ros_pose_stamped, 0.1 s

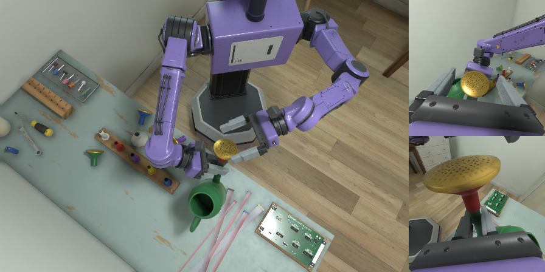R 581 -218 1063, 23 83 -50, 95 -8 31, 22. L 544 -199 1180, 15 -95 -26, -96 -8 -27, 94. Camera 775 -315 1928, -33 6 -94, 17 99 1
right_pose: {position: {x: 0.5808, y: -0.2181, z: 1.0627}, orientation: {x: -0.582, y: -0.641, z: -0.447, w: 0.225}}
right_gripper: {position: 0.0218}
left_pose: {position: {x: 0.5444, y: -0.1990, z: 1.1796}, orientation: {x: 0.524, y: -0.597, z: 0.514, w: 0.325}}
left_gripper: {position: 0.0940}

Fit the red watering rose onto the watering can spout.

right_pose: {position: {x: 0.5813, y: -0.2436, z: 1.0428}, orientation: {x: -0.613, y: -0.629, z: -0.448, w: 0.167}}
right_gripper: {position: 0.0000}
left_pose: {position: {x: 0.5301, y: -0.1666, z: 1.2172}, orientation: {x: 0.524, y: -0.597, z: 0.513, w: 0.325}}
